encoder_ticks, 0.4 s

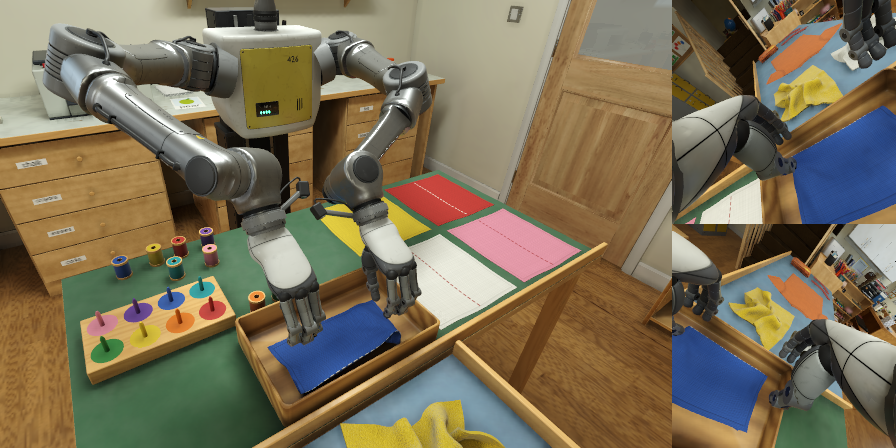R joints 91 61 -100 73 -94 41 -141, 773 -299 905, 0 0 -100, 100 -1 0, 56, tips 13 15 134, 25 86 135, 6 87 135, -11 87 131. L joints 91 11 -98 65 53 -59 91, 790 -132 866, 10 0 -100, -100 1 -10, 30, tips 15 -28 134, 25 -73 136, 7 -74 135, -11 -74 132. Torso joints 645. Base. Camera 1156 -494 1360, -69 47 -55, 55 84 4
3079,2747,907,2874,976,2513,438,56,13,15,134,25,86,135,6,87,135,-11,87,131,3089,2177,938,2787,2654,1375,3081,30,15,-28,134,25,-73,136,7,-74,135,-11,-74,132,645,0,0,2048

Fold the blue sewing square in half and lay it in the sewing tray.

3079,2747,907,2874,977,2514,438,56,12,15,134,25,86,135,6,87,135,-11,87,131,3061,2137,922,2729,2612,1399,3096,30,15,-28,134,25,-74,136,7,-74,135,-11,-74,132,645,0,0,2048
